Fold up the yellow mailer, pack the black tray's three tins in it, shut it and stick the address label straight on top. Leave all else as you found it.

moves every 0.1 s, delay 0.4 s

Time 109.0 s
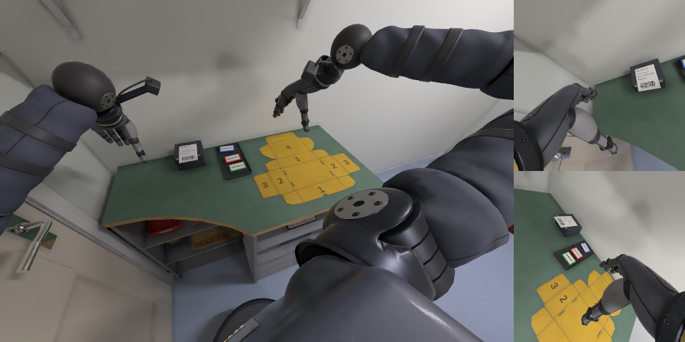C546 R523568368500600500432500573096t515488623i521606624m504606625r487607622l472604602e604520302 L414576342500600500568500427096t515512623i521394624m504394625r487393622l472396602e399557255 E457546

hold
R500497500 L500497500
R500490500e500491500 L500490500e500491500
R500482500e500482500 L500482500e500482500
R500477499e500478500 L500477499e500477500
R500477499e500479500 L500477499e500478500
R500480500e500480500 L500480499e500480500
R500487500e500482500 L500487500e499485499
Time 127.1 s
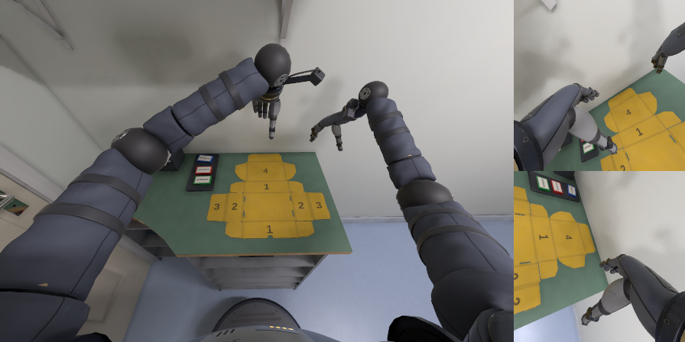C547 R565606385510599490429514569096t515488623i521606624m504606625r487607622l472604602e592583303 L508576370500600500504500400096t515512623i521394624m504394625r487393622l472396602e439557314 E498547

hold
hold
hold
Lt511493502i500495498m500498500
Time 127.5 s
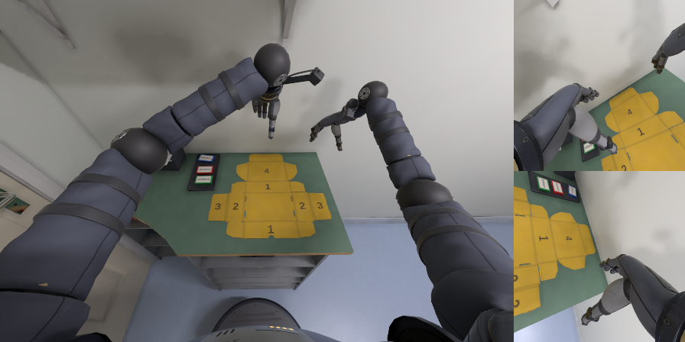C547 R566606385510599490429514569096t515488623i521606624m504606625r487607622l472604602e592583303 L508576370500600500504500400096t515512623i521394624m504394625r487393622l472396602e440557314 E498547

Lt543468499i502485493m500490498r499495498l499499499
Lt559437483i504470481m500476494r498486495l496494496
Lt543416463i505472479m500462483r497472485l492487490
Lt499415453i504477479m500466480r496471481l491485487
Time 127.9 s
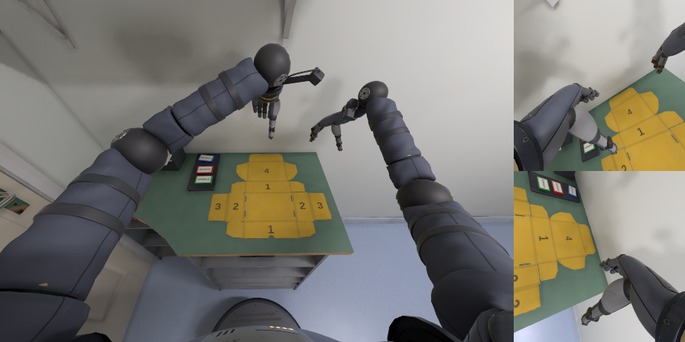C547 R566606385510599490429514569096t515488623i521606624m504606625r487607622l472604602e593583303 L508576370500600500504500400096t515512623i521394624m504394625r487393622l472396602e440557313 E498547

Lt482446468m500484488r497480485l492488488
Li501495494m501492492r498490491
Lt488493498i500499499r499496495
Lt494497499m500497497r500497497
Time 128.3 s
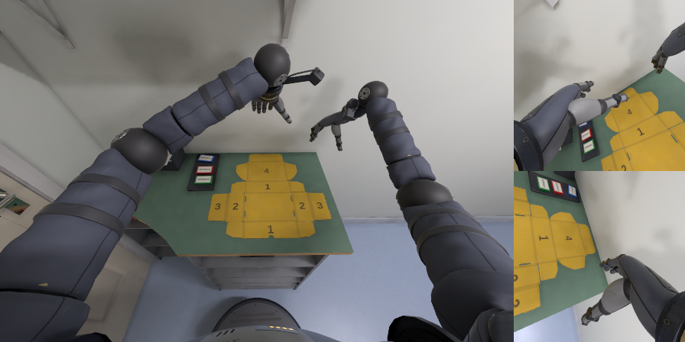C547 R566606385510599490429514569096t515488623i521606624m504606625r487607622l472604602e592583303 L508576370500600500504500400060t580437599i525364606m504360614r485371612l466388597e440557313 E498547

Rt511507502i500505498m500502500 Lr500499498l499497496
Rt543533499i502515493m500510498r499506498l499501499
Rt559563483i504530481m500524494r498514495l496506496 Lt500499499
Rt543584463i505528479m500538483r497527485l492513490
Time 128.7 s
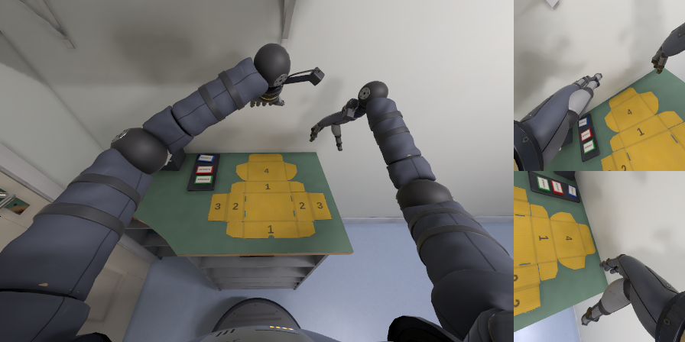C547 R566606385510599490429514569096t515488623i521606624m504606625r487607622l472604602e592583303 L508576370500600500504500400031t558398576i527356597m505347602r482356599l461381590e440557313 E498547

Rt499584453i504523479m500534480r496529481l491515487
Rt482553468m501516488r497520485l492512488
Rt484523486i501503497m501507493 Lt501500500
Rt491506498m500498502
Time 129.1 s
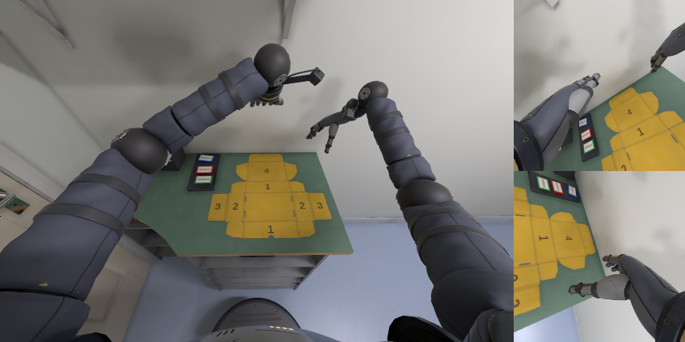C547 R566606385510599490429514569079t570533616i524629612m504625622r486617618l470606601e592583303 L508576370500600500504500400030t556396575i527356597m504347602r482355597l460381590e440557313 E498547

Rt494496507i501488512m500460521r501483513l499499500 Lt499500500
Rt489488513i502479517m500407509r504430518l504467514 Lt497499500
Rt482482515i502480515m501398462r507399483l513428500 Lt496499500
Rt480484511i501480512m501436442r506421447l516425465 Lt499500500
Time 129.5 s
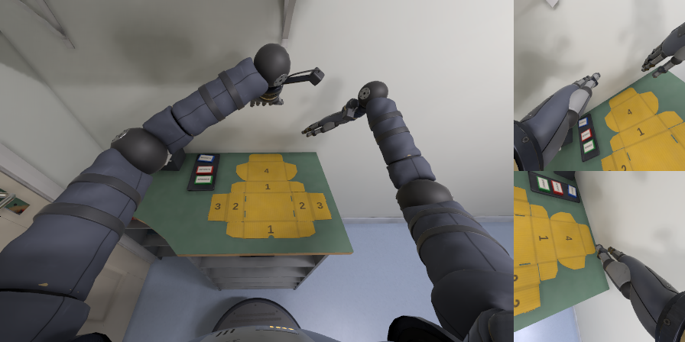C547 R566606385510599490429514569032t561600577i527643598m505651605r483642601l461618591e592583303 L508576370500600500504500400030t557396574i527356597m504347602r482355597l460381590e440557313 E498547

Rt485490504i500487507m501483454r503468443l507457451
Ri500491504l505491468
Rt498497500m500501493l503502488
Ri500499500r500501497l501501495 L500501500l500497497
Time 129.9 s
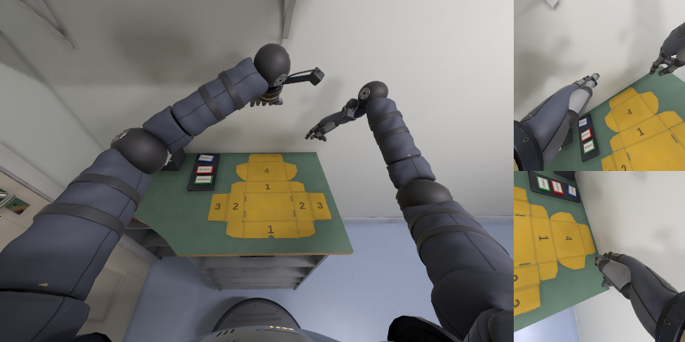C547 R566606385510599490429514569000t544586592i529621616m505544595r488550604l473561601e592583303 L508576370500600500504500400029t554395574i527356597m504347602r482355597l460381589e440557313 E498547

R500508500 L498518500503504500500
R500518500 L496540501506509501500
R500524500 L495553502507511502500l499498497
R499524501 L495554502507511501500l499498497
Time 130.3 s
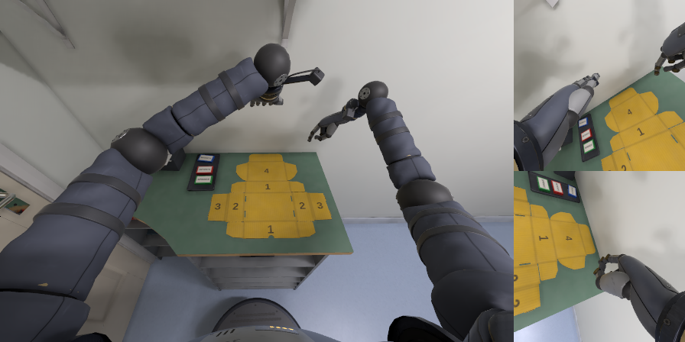C547 R566606385510599490429514569000t533579594i529610622m506540565r490537560l477537557e592583303 L508576370500600500504500400030t555396574i527356597m504347602r482355597l460380589e440557313 E498547

R500525501 L495553501507511501500e478529491
R500524500 L495553501507512501500l500498498
R500524499 L495553501508512501500l500498497
R500524500 L495554501508511501500
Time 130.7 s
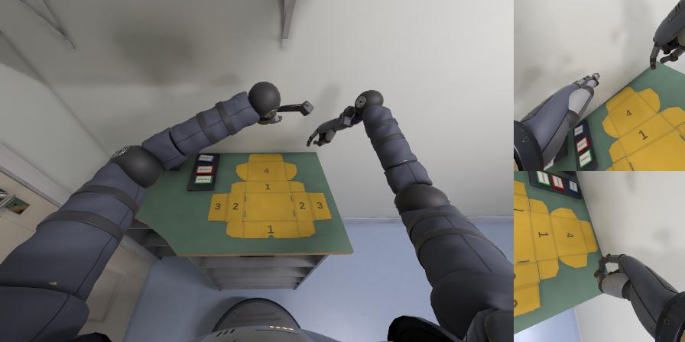C547 R566613385510599490429514569000t533578595i529610621m505540564r490538559l478537554e592586301 L506593371499600509492508401030t555396574i527356597m504347602r482355597l460378587e434566312 E498547

R500524500500499500500 L495554501507511501500e486525487
R500524500 L495554502507511501500l500501501e487523486
R500524500 L495553502507511501500e491523486
R500524500 L495553501507509501500e495524486
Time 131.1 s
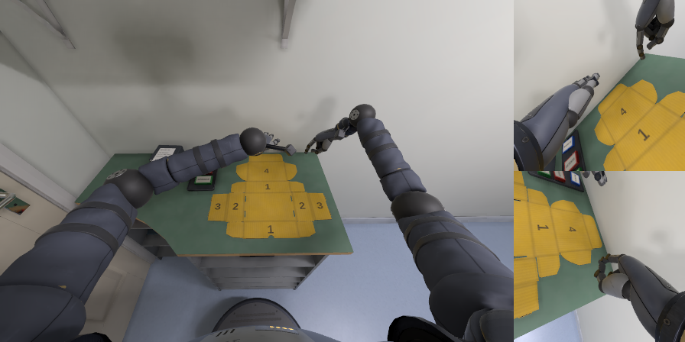C547 R566624385510599490429514569000t533578595i529610621m505540564r490538559l478537554e591590300 L504616372499598520474519405030t555396574i527356597m504347602r482355597l460377585e425580307 E498547

R500524500 L497553501505507501500
R500523500 L498552500503504500500
R501515500 L499535500501502500500
R500506500 L500514499
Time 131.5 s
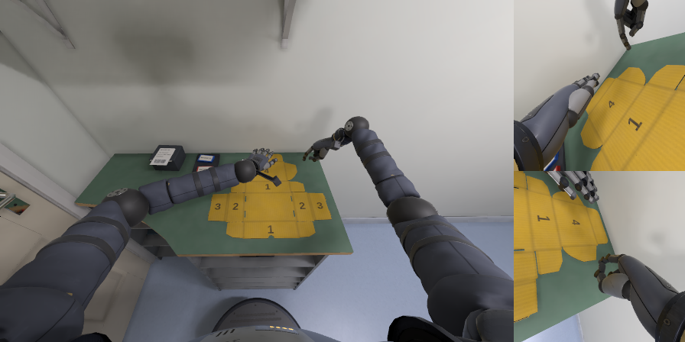C547 R566635385510599490429514569000t533578595i529610621m505540564r490538559l478537554e590594298 L502639373501595530459528413030t555396574i527356597m504347602r482355597l460377585e420590301 E498547

hold
hold
hold
hold
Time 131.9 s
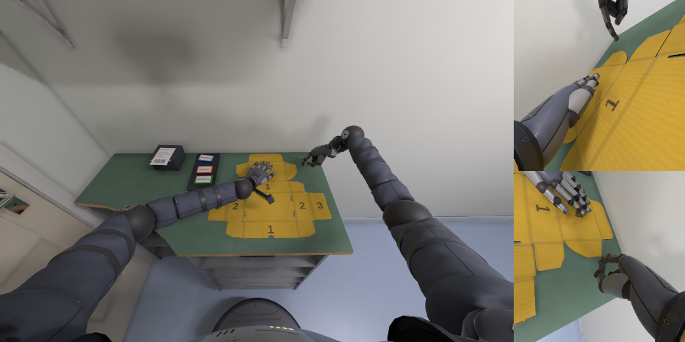C547 R566643385510599490429514569000t533578595i529610621m505540564r490538559l478537554e589596297 L502657373502594533454530417030t555396574i527356597m504347602r482355597l460377585e421600296 E498547

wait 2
L500499500e501507495
Le504518487
Le507524482
Le509525481
